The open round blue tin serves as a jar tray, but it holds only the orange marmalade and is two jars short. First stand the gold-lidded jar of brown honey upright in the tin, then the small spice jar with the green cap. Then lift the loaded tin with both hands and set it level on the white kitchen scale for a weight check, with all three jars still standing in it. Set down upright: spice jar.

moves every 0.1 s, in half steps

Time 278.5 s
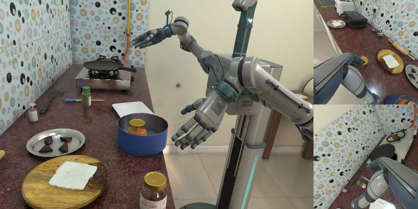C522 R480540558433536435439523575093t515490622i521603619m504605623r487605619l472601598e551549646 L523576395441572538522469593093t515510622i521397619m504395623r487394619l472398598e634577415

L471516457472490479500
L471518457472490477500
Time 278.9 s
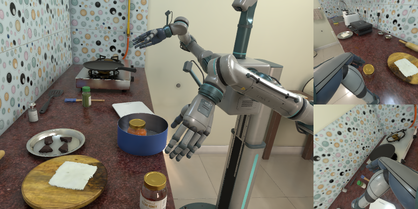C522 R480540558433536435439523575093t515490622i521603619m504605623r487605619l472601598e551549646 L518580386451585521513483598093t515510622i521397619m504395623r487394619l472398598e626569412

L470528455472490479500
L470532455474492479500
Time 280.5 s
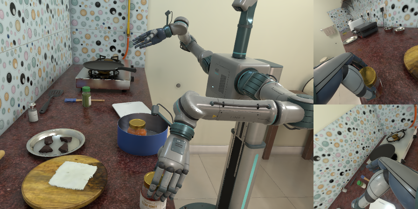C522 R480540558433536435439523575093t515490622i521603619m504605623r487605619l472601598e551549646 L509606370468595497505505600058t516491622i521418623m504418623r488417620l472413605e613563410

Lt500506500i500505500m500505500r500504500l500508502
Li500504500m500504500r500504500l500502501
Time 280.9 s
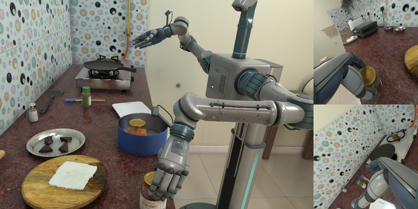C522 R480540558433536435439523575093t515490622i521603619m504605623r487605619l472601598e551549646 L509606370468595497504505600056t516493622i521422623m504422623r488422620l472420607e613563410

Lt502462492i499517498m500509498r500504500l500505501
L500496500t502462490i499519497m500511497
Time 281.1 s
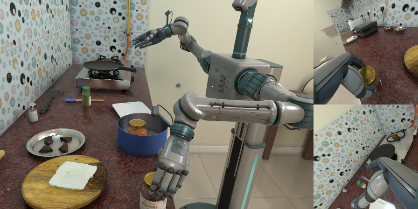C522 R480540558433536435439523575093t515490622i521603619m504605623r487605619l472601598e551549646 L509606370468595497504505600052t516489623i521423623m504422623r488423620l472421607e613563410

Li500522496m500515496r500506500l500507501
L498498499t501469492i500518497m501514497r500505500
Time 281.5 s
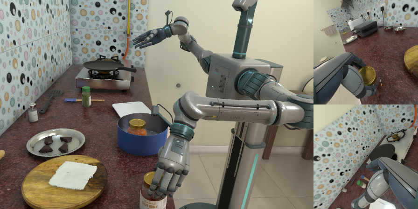C522 R480540558433536435439523575093t515490622i521603619m504605623r487605619l472601598e551549646 L509606370468595497504505600051t516489623i521424623m504422623r488428620l473427608e613563410

Lt499484497i500508500m500507499r500503499
L500492500t498490498i500506500m500506499r500502499
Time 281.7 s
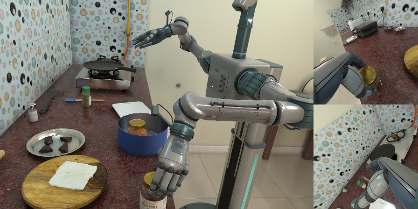C522 R480540558433536435439523575093t515490622i521603619m504605623r487605619l472601598e551549646 L509606370468595497504505600052t516489623i521423623m504422623r487429620l473428608e613563410

L500478500t498493498i500505500m500505499
L500454500t498494498i500504499r500499500
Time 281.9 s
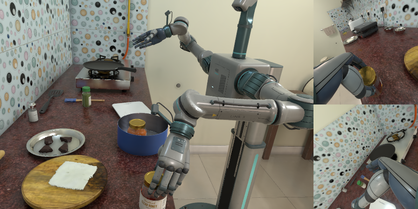C522 R480540557433536435439523575093t515490622i521603619m504605623r487605619l472601598e551549646 L509603370468595497504505600052t515489623i521422623m504422623r487429619l473428608e613563410

L500426504t500496499i500503500
L501408515
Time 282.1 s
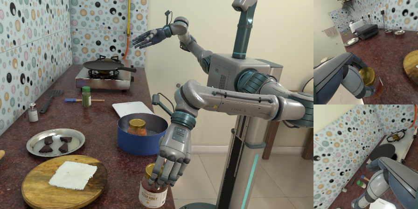C522 R480540557433536435439523575093t515490622i521603619m504605623r487605619l472601598e551549646 L509595370468595497504505600052t514489623i521421623m504423623r487429619l473428608e613562410

L501398530500504500500t501494499i500507500m500505499r500501500
L501404548t502492498i500509499m500506499
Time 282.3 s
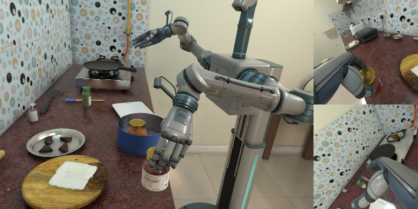C522 R480540558433536435439523575093t515490622i521603619m504605623r487605619l472601598e551549646 L509584374468595497506505600051t514489623i521422623m504423623r487429619l473428608e612559410

L501418566498504499500t502488498i499511499m501507499r500502500
L498438585498506499500t502489498i499508499m501505499
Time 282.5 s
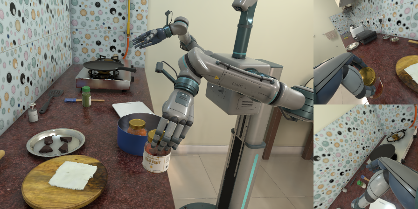C522 R480540558433536435439523575093t515490622i521603619m504605623r487605619l472601598e551549646 L509576382468595497507506600051t515489623i521423623m504423623r487430619l473428608e611557410

L498456596501508498500t501492498i499506499
L499472604501508498500t501494499i500505500m500504499
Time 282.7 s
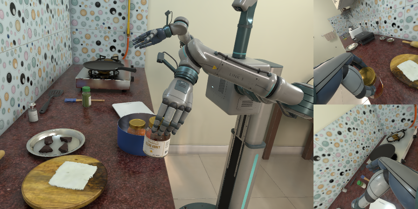C522 R480540558433536435439523575093t515490622i521603619m504605623r487605619l472601598e551549646 L508572393468595498510506599051t515488623i521422623m504423623r487430619l473428608e611555411

L500486607501506498500t501495499i500504500m500503499
L500494607501506498500t500496499e482490502
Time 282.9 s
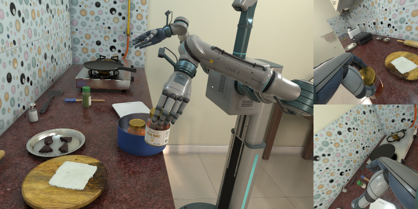C522 R480540558433536435439523575093t515490622i521603619m504605623r487605619l472601598e551549646 L508571404468595498512506599051t515489623i521422623m504423623r487430619l473428608e610553411

L498496606501506498500e475486503
L498500608501506498500m500504499r500499500e472476507
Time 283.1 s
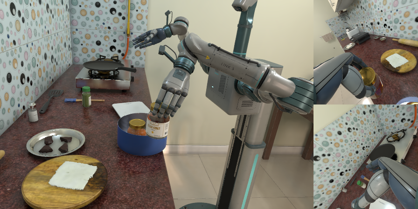C522 R480540558433536435439523575093t515490622i521603619m504605623r487605619l472601598e551549646 L508571416469595499515506599052t515489623i521422623m504423623r487430619l473428608e607552411

L498498606500506500500i500506500r500500499e473470509
L500498607500506500500t501495499
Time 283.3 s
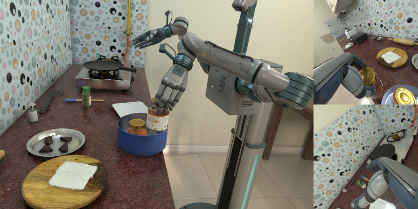C522 R480540558433536435439523575093t515490622i521603619m504605623r487605619l472601598e551549646 L508572427468595499517506598051t515489623i521422623m503423623r487430619l473428608e604549412

L500498607501506498500
L501500601501506498500i499505499r500499501
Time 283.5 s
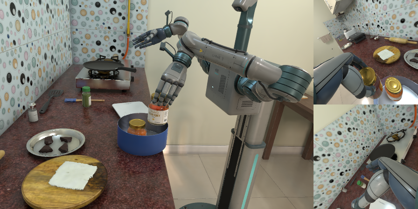C522 R480540558433536435439523575093t515490622i521603619m504605623r487605619l472601598e551549646 L508572436469595500518506598051t515489623i521422623m503423623r487430619l473428608e600544414

L500502592t501493498i499507499m501505499
L500506573
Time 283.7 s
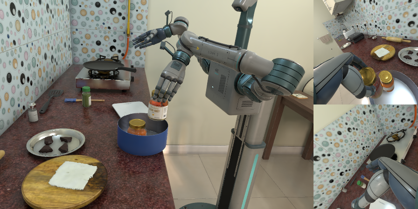C522 R480540558433536435439523575093t515490622i521603619m504605623r487605619l472601598e551549646 L508572449469595500520507598051t516489623i521422623m504423623r487429620l473428608e595540417

L501508549i500505500r500501500
L502508529503502499500t500494499m500504499
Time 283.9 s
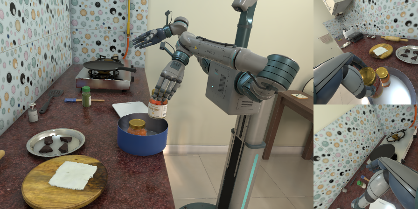C522 R480540558433536435439523575093t515490622i521603619m504605623r487605619l472601598e551549646 L508574453469595500520506598051t516488623i521422623m504423623r487430620l473428608e592538418

L502502511t500495499
hold
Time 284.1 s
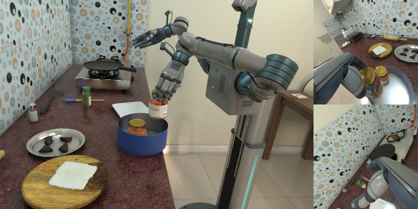C522 R480540558433536435439523575093t515490622i521603619m504605623r487605619l472601598e551549646 L508574454469595501520506598051t516489623i521422623m504423623r487430620l473428608e591538419

hold
hold
L499512502
